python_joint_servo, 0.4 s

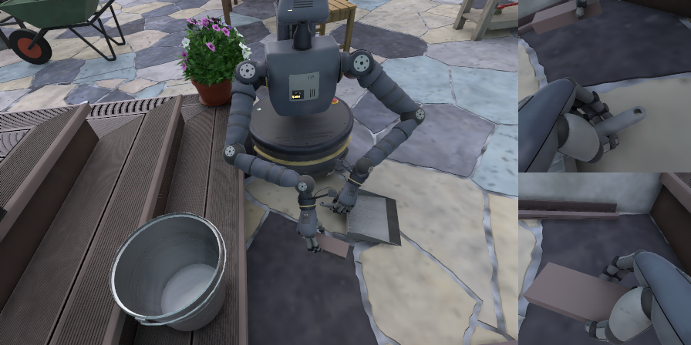R joints 52 18 -73 81 16 -65 105, 637 -18 131, 18 39 -90, 89 -46 -2, 54, tips 15 12 125, 24 80 125, 7 80 125, -10 42 56, -22 42 51. L joints 31 48 -73 106 33 -30 55, 427 91 50, -14 -40 -90, -94 34 0, 16, tips 15 -30 124, 21 -61 125, 4 -61 125, -13 -60 122, -28 -59 109. Torso joints 21. Camera 1134 -191 1044, -69 -3 -72, 5 99 -9
right.servo_j([0.913, 0.322, -1.282, 1.414, 0.285, -1.132, 1.825])
right.gripper.move(0.054)
right.move_thumb(0.015, 0.012, 0.125)
right.move_index(0.024, 0.080, 0.125)
right.move_middle(0.007, 0.080, 0.125)
right.move_ring(-0.010, 0.042, 0.056)
right.move_little(-0.022, 0.042, 0.051)
left.servo_j([0.536, 0.842, -1.267, 1.842, 0.581, -0.525, 0.954])
left.gripper.move(0.016)
left.move_thumb(0.015, -0.030, 0.124)
left.move_index(0.021, -0.061, 0.125)
left.move_middle(0.004, -0.061, 0.125)
left.move_ring(-0.013, -0.060, 0.122)
left.move_little(-0.028, -0.059, 0.109)
torso.move(0.021)

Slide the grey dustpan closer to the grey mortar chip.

right.servo_j([0.998, 0.553, -1.235, 1.723, 0.537, -1.176, 1.637])
right.gripper.move(0.039)
right.move_thumb(0.017, 0.046, 0.116)
right.move_index(0.023, 0.062, 0.122)
right.move_middle(0.005, 0.061, 0.120)
right.move_ring(-0.011, 0.042, 0.056)
right.move_little(-0.021, 0.041, 0.051)
left.servo_j([0.385, 0.539, -1.075, 1.802, 0.170, -0.854, 1.293])
left.gripper.move(0.001)
left.move_thumb(0.017, -0.063, 0.110)
left.move_index(0.020, -0.044, 0.119)
left.move_middle(0.004, -0.052, 0.121)
left.move_ring(-0.012, -0.056, 0.120)
left.move_little(-0.027, -0.056, 0.109)
torso.move(0.020)
